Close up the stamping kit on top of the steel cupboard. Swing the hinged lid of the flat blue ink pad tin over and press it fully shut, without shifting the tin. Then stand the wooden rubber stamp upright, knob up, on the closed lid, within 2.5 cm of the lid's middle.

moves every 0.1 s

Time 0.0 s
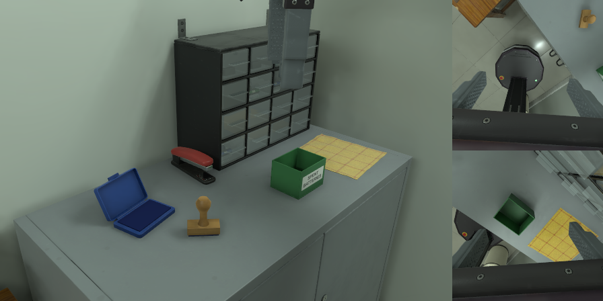C525 R530556469500600500499500600110e603465464 L515529360500600500499500600110e555459295

R501499499500500500494 L502499499
R497498496499501501500
R490497491498502503478
R479496484497505505500 L501500498
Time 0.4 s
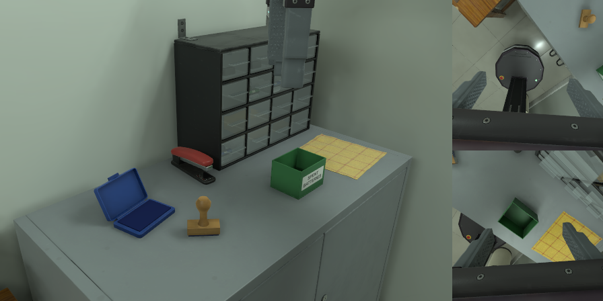C525 R526555466497600498501502600088e602466464 L515529360500600500499500600110e555459295

R468494476495507508479
R461493471493508509500
R458492470493509510481
R456491470493509511500
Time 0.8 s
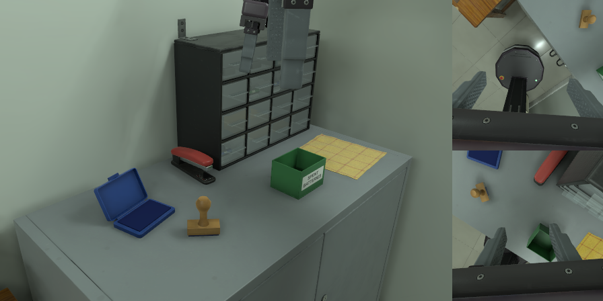C525 R507552454483598490513513598055e596469466 L515529360500600500499500600110e555459295

R456490470493509511480
R457491469493510511500
R456491469493510511481
R456490470492509511500
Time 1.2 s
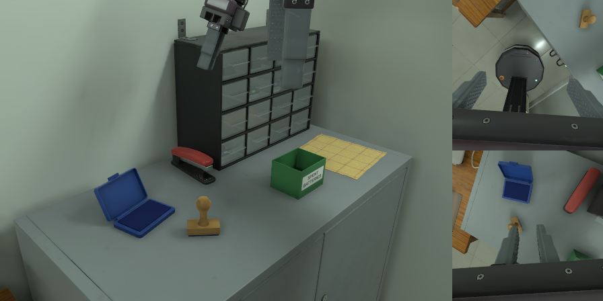C525 R487549441466592483525526593021e587472466 L515529360500600500499500600110e555459295

R456490470492509512485
R458491471493509511500
R460491472494508510493
R467492477495507509500
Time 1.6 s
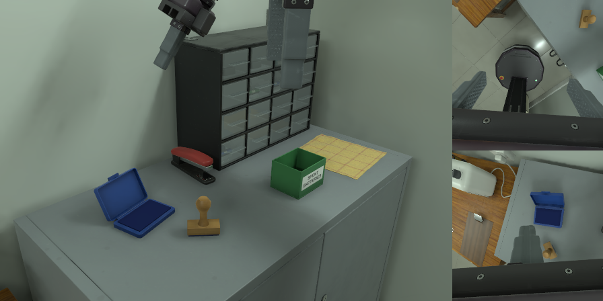C525 R468545430450584480531539586000e578473462 L515529360500600500499500600110e555459295

R478493484496505507500
R489495491498503504500
R497497496499501502500
hold
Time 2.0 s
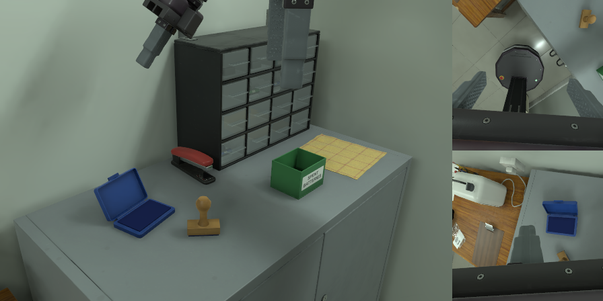C525 R463544426445581479533544584000e575474461 L515529360500600500499500600110e555459295

hold
hold
hold
hold
R503499498
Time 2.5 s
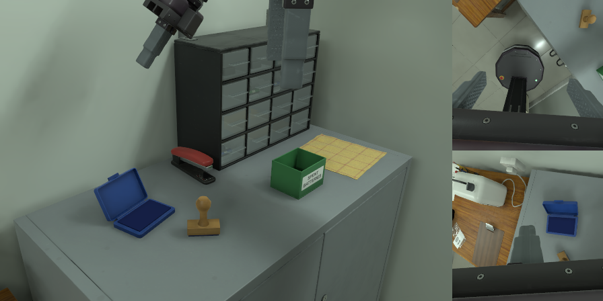C525 R463544426445581479533544584000e575474461 L515529360500600500499500600110e555459295

hold
hold
hold
hold
R501500499 L502501499
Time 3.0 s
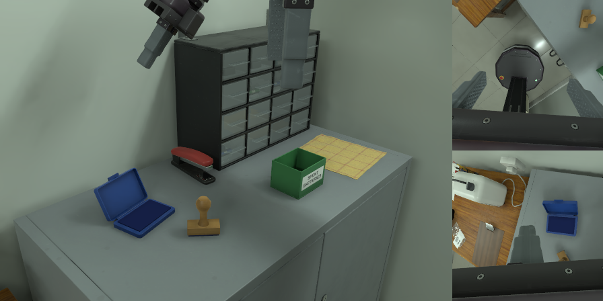C525 R464544426445581479533544584000e575474461 L515529360500600500499500600110e555459295

R501504499e497503496 L502505499e499507503
R501510499e497510496 L502511498e499513503
R502516498e497517498 L501516498e500518503
R501520499e497520499 L501521499e499521502
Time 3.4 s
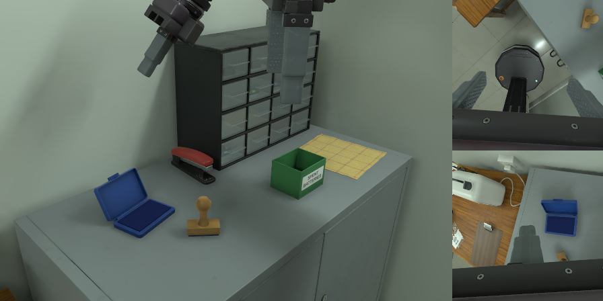C525 R464549426445581479533544584000e575478461 L515534360500600500499500600110e555464295

R501524499e496522499 L501525499e497524501
R501523499e496522499 L502524499e497524501
R502520499e497521499 L502520499e499522502
R502518499e497520499 L502519498e500521503
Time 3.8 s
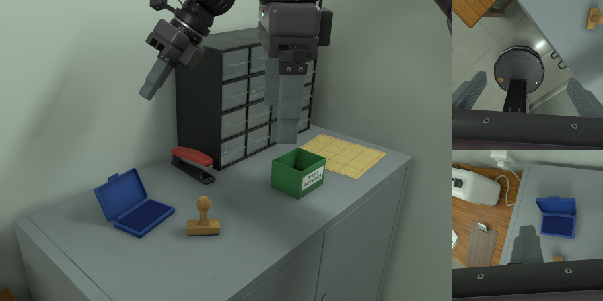C525 R463559426445581479533544584000e575487461 L515544360500600500499500600110e554474295

R502519499e497521499 L502519498e499521503
R502518499e497520498 L501518499e499520503
R501518499e497519498 L501519499e499520503
R501518499e497519498 L501519499e500520503
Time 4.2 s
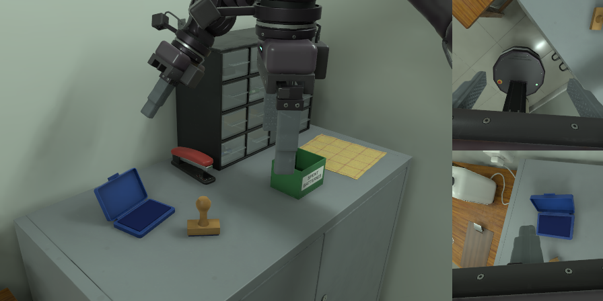C525 R464568426445581479533544584000e575496461 L515553360500600500499500600110e554482295

R502518499e497520498 L501519498e499521502
R502518499e497520499 L502519499e499521502
R501517498e497520498 L502517499e500520503
R501518499e497520498 L502518499e500521503
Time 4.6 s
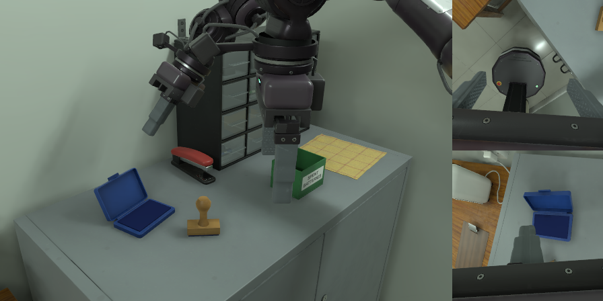C525 R464577426445581479533544584000e575505461 L515562360500600500499500600110e554491295

R502519499e497521499 L501520498e499522502
R501519499e497521499 L501520498e499521502
R501518499e497520498 L501519499e500520503
R501518499e497520498 L502518499e500520503
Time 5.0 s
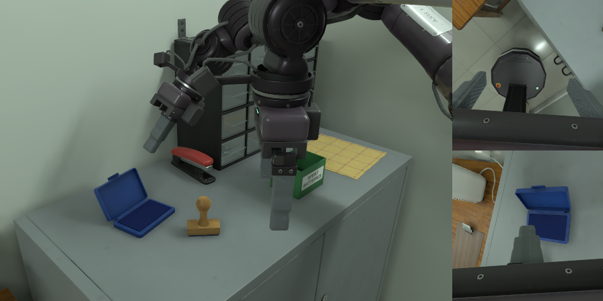C525 R464586426445581479533544584000e574514461 L515571360500600500499500600110e554500295

R502515499e498519498 L502516499e501519503
R502511499e499516498 L501511499e502517504
R501505499e498509498 L501506499e501510504
hold
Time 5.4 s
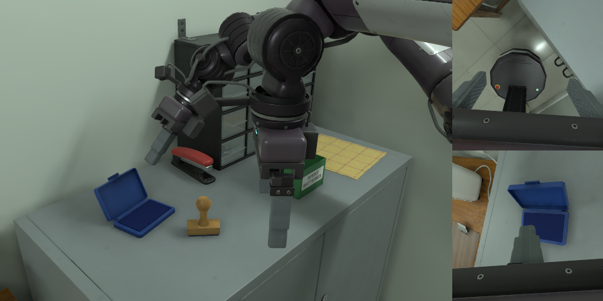C525 R464591426445581479533544584000e575521461 L515576360500600500499500600110e555506295

hold
R502500499
hold
hold
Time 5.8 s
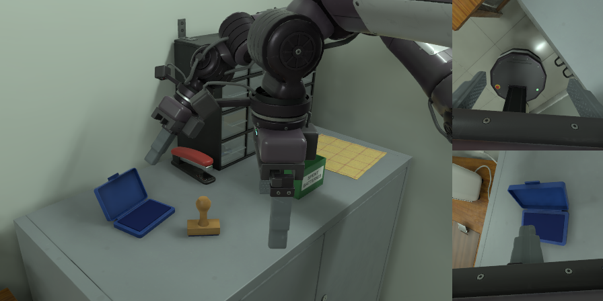C525 R464591426445581479533544584000e575521461 L515576360500600500499500600110e555506296

R493501501e490505497
R483503504e483509495
R473507507e475509489
R465508509e470509483
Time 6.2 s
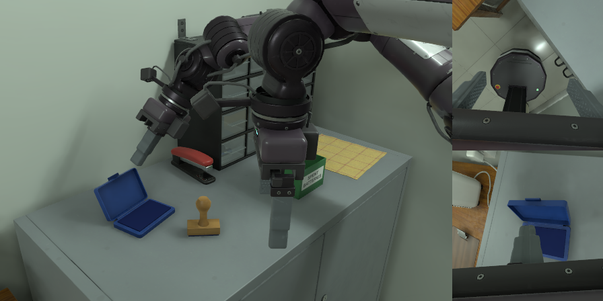C525 R454594429445581479533544584000e569523459 L515576360500600500499500600110e555506296

R462508510e466515481
R463509511
R466513510
R470516508
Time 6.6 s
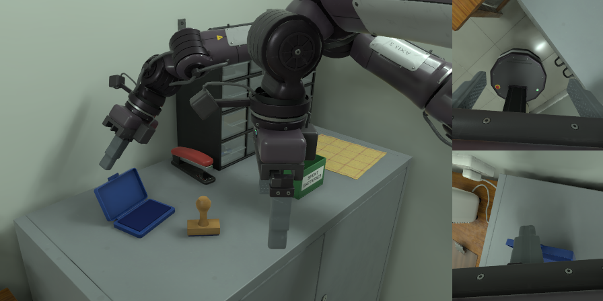C525 R438599434446581479533544584000e555529450 L515576360500600500499500600110e555506296

R482521504
R494525501
R501524500 L502499499
R503519499
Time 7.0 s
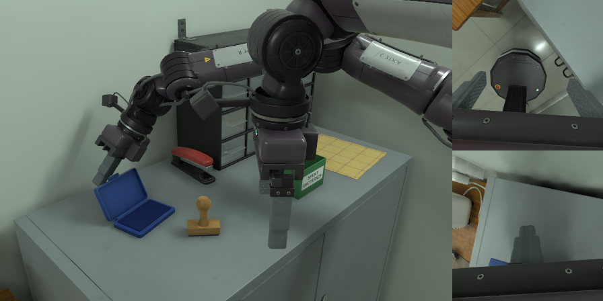C525 R434610435445581479533544584000e549536447 L515576360500600500499500600110e555506295

R506508497
R508497495
R508491495
R509490494
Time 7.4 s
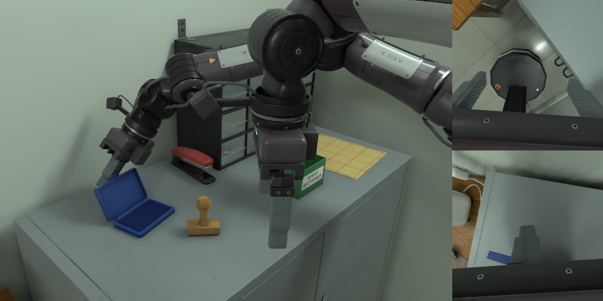C525 R437610433445581479533544584000e551536449 L515576360500600500499500600110e555506295

R509490495
R509491495
R509491494
R509492494
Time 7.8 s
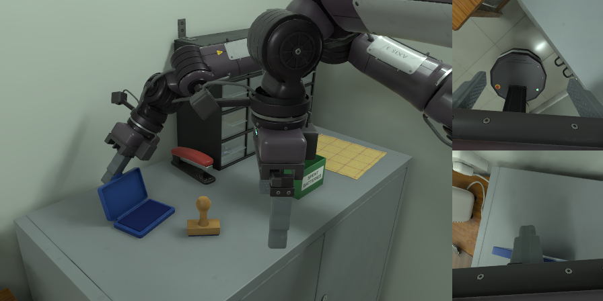C525 R440606431445581479533544584000e554533451 L515576360500600500499500600110e555506296

R510492494
R511492494
R511492493e504494501
R512494493e504494501
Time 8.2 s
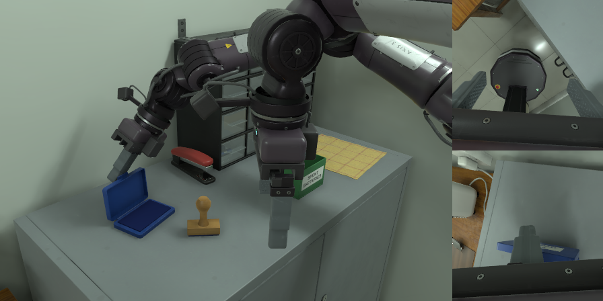C525 R444603429445581479532544584000e557530453 L515576360500600500499500600110e555506296

R514495492
R516496490
R518497488
R520499488
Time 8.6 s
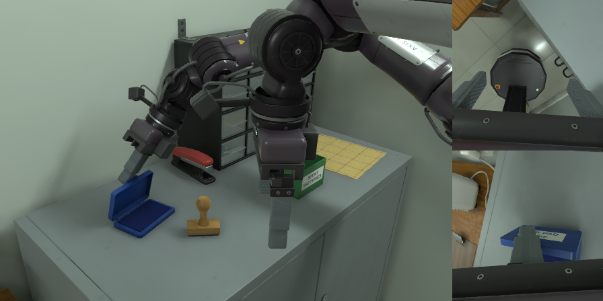C525 R451602425445581479533544584000e562528456 L515576360500600500499500600110e555506296

R521504488
R520507488
R518511489
R516514490
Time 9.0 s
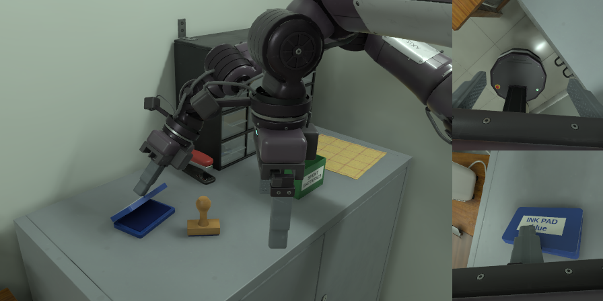C525 R459606420445581479533544584000e566528460 L515576360500600500499500600110e555506296

R513515492
R510514494
R507512496
R505509497
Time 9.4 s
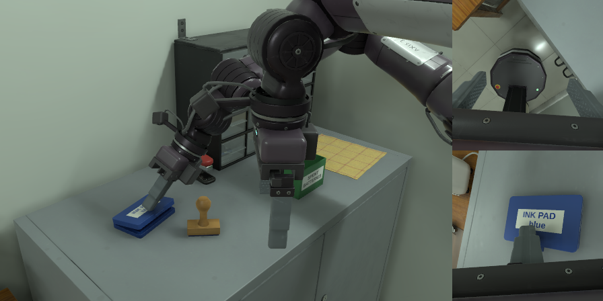C525 R463612418445581479533544584000e567530461 L515576360500600500499500600110e555506296

R503505498
R502504498
R502503498
R502503499
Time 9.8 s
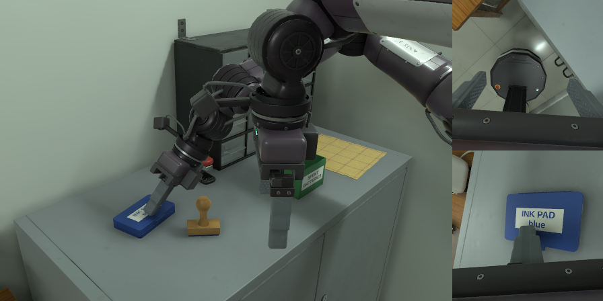C525 R463614417445581479533544584000e566531461 L515576360500600500499500600110e555506296

R502504499
R502505499
hold
hold
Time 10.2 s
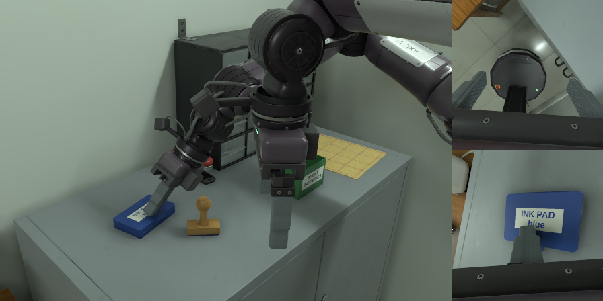C525 R463615417444580479532544584000e566531461 L515576360500600500499500600110e555506296

R503496499501499499500
R505487499502499499500
R506473499503498500500
R509462498504496500510
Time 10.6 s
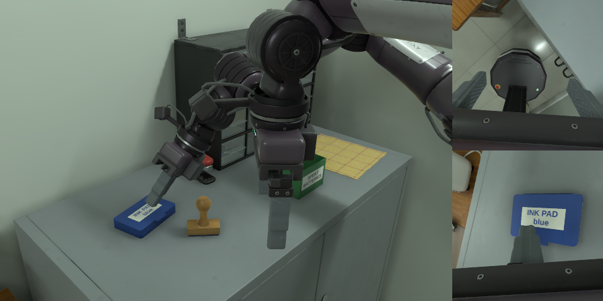C525 R465607417446582480530541586000e568529461 L515576360500600500499500600110e555506296

R516460496507494499500
R523465495510493499524
R529477494512491499500
R533488493513490498523
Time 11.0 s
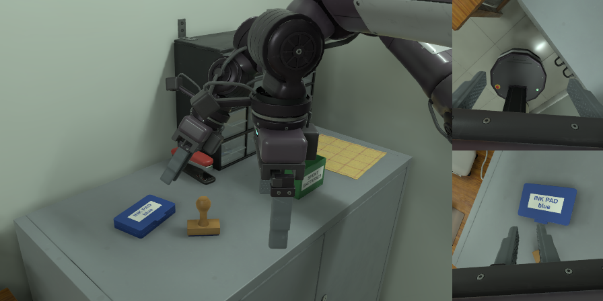C525 R476594415449585487520527594031e575521461 L515576360500600500499500600110e555506296

R535494493513490498500
R536497493513489499514
R534498494513490499500
R531498495512491498506
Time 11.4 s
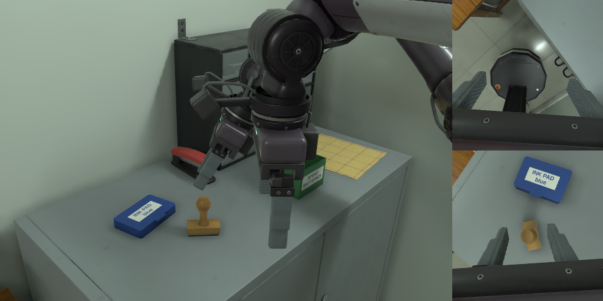C525 R490593413452587496505507600058e581516461 L515576360500600500499500600110e555506296

R524498495509493499500
R516498496505495499500
R508499498503498499500
hold
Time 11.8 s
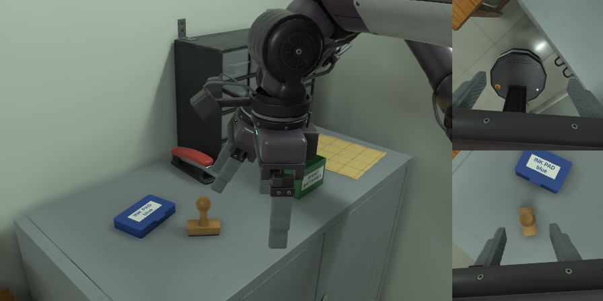C525 R496593412453588500499500600058e583514460 L515576360500600500499500600110e555506296

R501500499500500500500
hold
R501500499
R499505499
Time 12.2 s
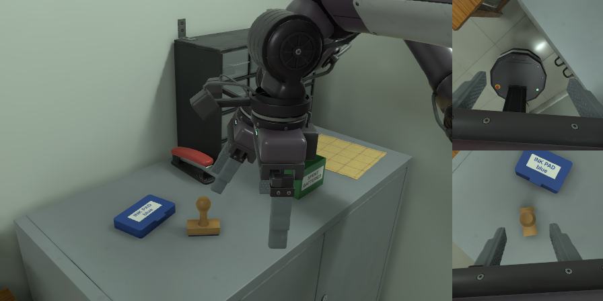C525 R496593412453588499499500600058e583514460 L515576360500600500499500600110e555506296

R495513499
R491521498
R490526498500500500493
R490524499
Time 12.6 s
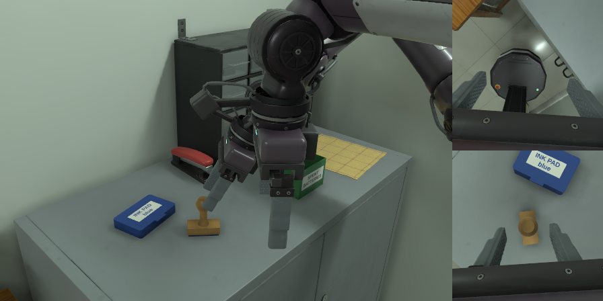C525 R492604411453588500499500600058e577516458 L515576360500600500499500600110e555506296

R491519499500500500488
R494515499
R496511499500500501500
R498505499
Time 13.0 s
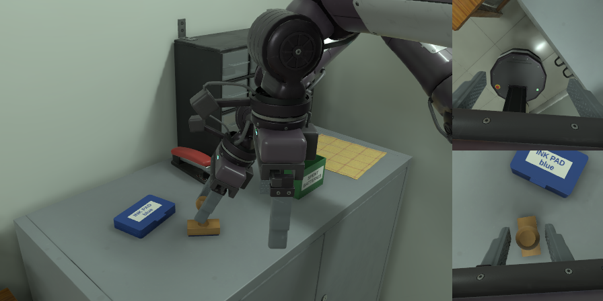C525 R488610411453588500499500600046e572518457 L515576360500600500499500600110e555506296

hold
hold
R501499499500500500468
R501499499
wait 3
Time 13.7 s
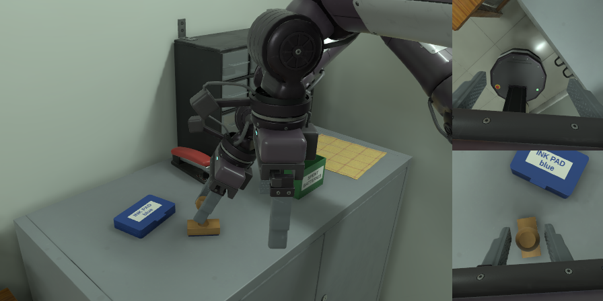C525 R488610411453588499499500600037e572518457 L515576360500600500499500600110e555506296

hold
hold
hold
R501498499
R501495499
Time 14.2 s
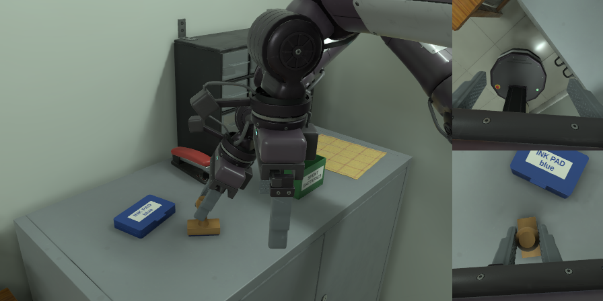C525 R488610411453588499499500600027e572518457 L515576360500600500499500600110e555506296

R501490499
R501485499
R501482499
R502484499
